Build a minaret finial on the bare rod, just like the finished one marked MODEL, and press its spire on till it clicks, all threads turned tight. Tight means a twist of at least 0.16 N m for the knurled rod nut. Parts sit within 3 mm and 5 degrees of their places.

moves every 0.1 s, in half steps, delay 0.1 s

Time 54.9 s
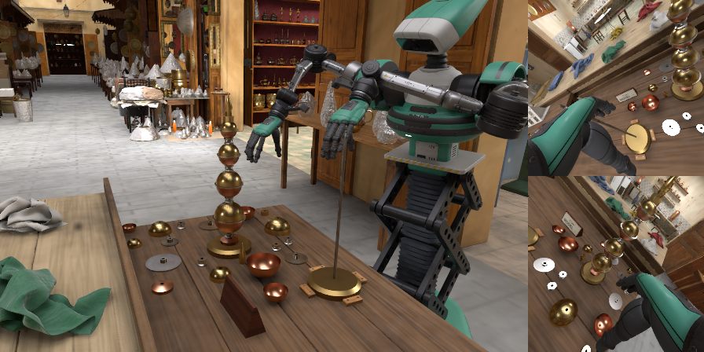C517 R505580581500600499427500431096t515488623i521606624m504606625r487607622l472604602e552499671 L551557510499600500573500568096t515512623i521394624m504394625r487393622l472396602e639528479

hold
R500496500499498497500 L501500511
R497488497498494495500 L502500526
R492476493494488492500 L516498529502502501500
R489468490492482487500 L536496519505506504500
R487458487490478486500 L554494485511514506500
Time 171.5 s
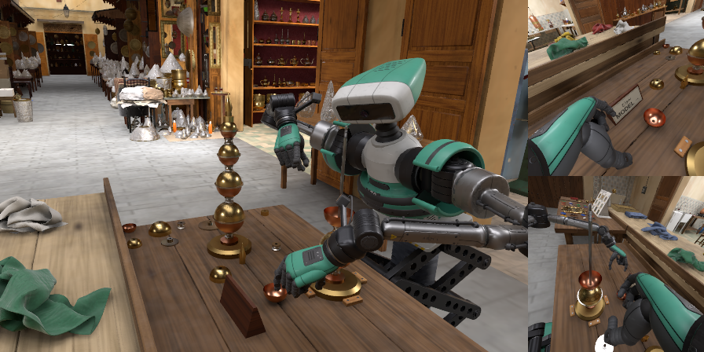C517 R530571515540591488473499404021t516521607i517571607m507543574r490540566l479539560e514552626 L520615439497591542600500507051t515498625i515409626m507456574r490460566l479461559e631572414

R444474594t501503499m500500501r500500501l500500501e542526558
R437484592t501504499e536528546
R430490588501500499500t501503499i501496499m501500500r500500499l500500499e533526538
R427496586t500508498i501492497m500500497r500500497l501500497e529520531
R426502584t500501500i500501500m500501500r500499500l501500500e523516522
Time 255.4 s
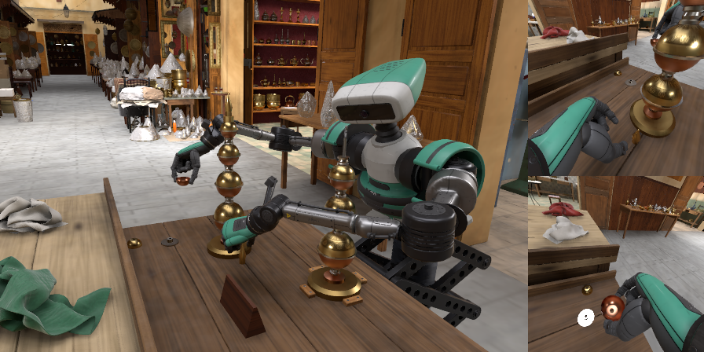C517 R439593560488590459403499526025t515518624i515573625m507545562r490542556l478542551e519576637 L486621500506582557599500490021t515479625i515428625m506457574r490460566l479461560e580577425

R593434496500468497500
R593432496500468497500
R593432496499470499500
R592432495499470499500
R592432495499468499500
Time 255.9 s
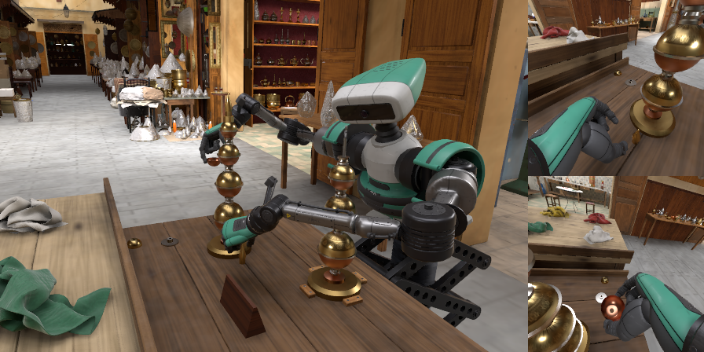C517 R467574559500591458400499496025t515518624i515573625m507545562r490542556l478542551e531569647 L486621500506582557599500490021t515479625i515428625m506457574r490460566l479461560e580577425

R592432495500468497500
R593432493501470499500
R593434488500470500500
R592434481499470499500e487490493
R589436469499468499500e464490476
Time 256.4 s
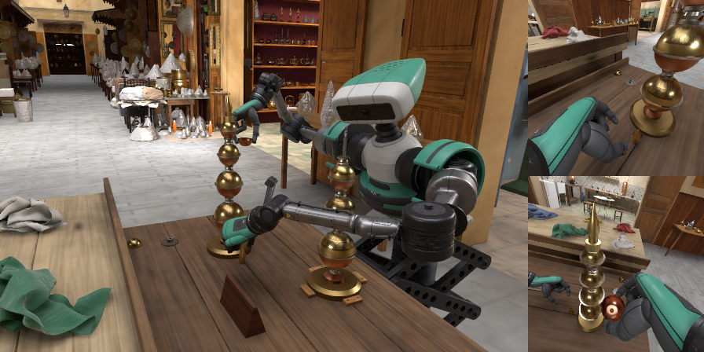C517 R489559557510591460404499473025t515518624i515573625m507545562r490542556l478542551e533566648 L486621500506582557599500490021t515479625i515428625m506457574r490460566l479461560e580577425

R586438458499468499500e447488459
R580446441500468497500e432484441
R573448429500470497500t500512498r500501500
R567454417500470500500
R559460409500470500500
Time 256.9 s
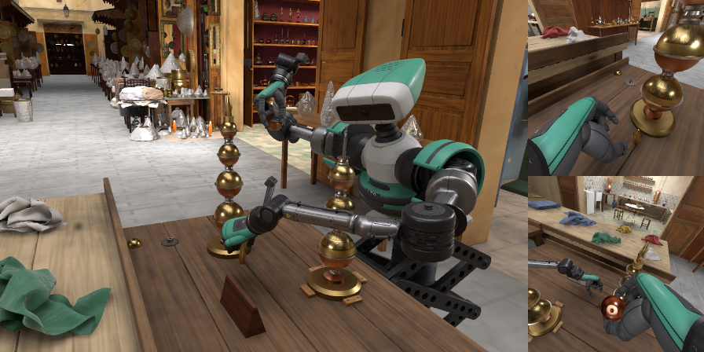C517 R511545543521591464415499448025t515518624i515573625m507545562r490542556l478542551e519562636 L486621500506582557599500490021t515479625i515428625m506457574r490460566l479461560e580577425

R553466403499470499500
R550468401499470499500
R549470399499470499500
R547470401499472499500e479462404
R547470401497472500500
